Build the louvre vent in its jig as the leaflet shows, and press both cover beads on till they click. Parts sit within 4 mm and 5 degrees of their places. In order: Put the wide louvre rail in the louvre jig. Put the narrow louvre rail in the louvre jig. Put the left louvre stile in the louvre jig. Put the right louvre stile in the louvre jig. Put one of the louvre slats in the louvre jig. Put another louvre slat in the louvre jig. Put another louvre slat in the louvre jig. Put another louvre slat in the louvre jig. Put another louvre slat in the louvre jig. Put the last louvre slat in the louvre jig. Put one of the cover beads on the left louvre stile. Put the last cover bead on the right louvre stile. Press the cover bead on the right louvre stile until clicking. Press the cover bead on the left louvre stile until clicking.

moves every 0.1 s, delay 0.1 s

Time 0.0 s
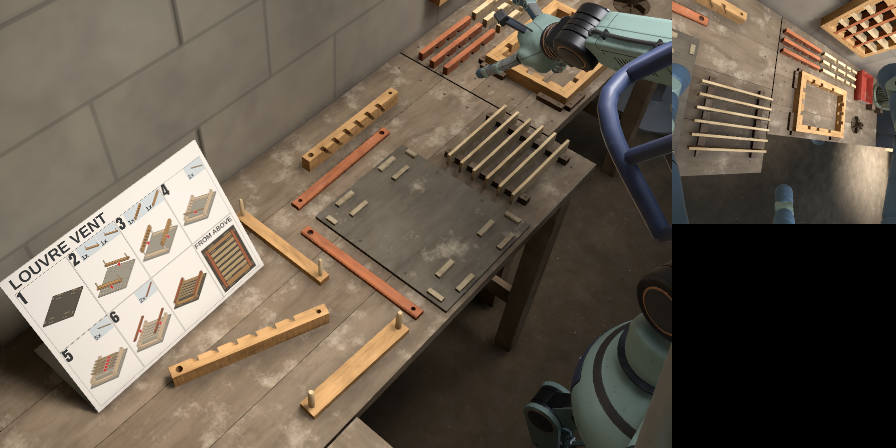C552 R580719518485566573582467547142t500418647i571541647m429541647e626647399

hold
B505498500
B517493500
B531486500
B540482500
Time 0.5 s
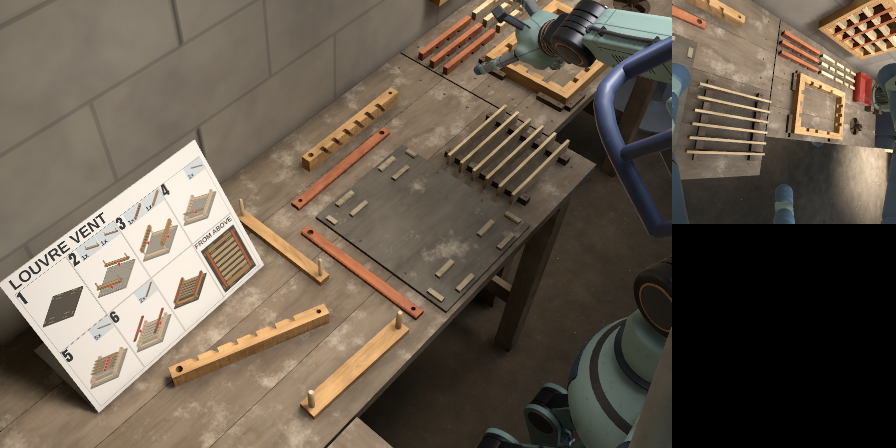C552 R579719521484566574582467547142t500418647i571541647m429541647e625647402

B541482500
B533486500
B517493500
hold
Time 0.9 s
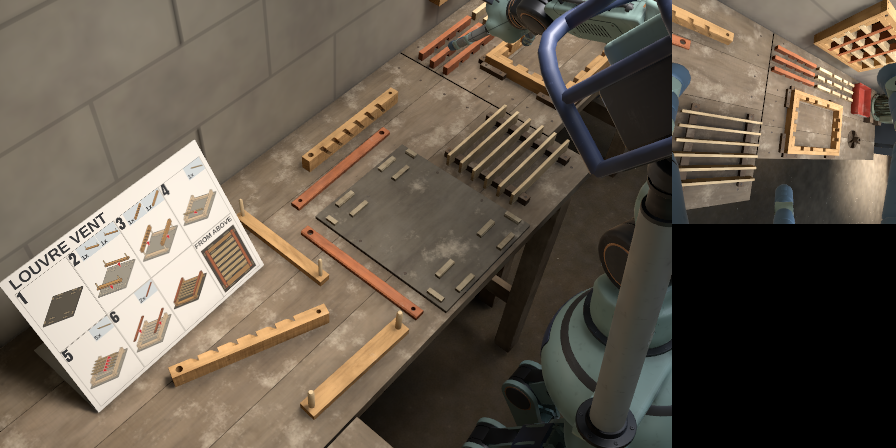C552 R569720539485566573582467547142t500418647i571541647m429541647e616647418

hold
hold
hold
hold
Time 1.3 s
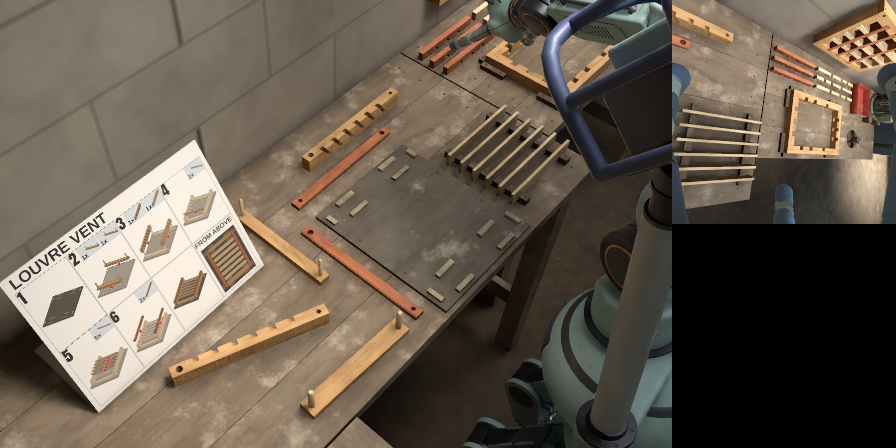C552 R570719538485566573582467547142t500418647i571541647m429541647e616647418

hold
hold
hold
hold
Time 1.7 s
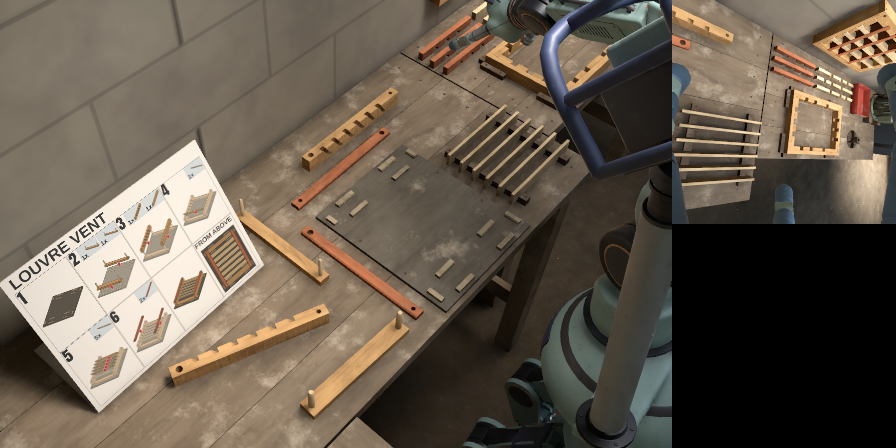C552 R570719538485566573582467547142t500418647i571541647m429541647e616647419

R500501500
R500504500e500503500
R500509500e500509500
R501514499e500515499
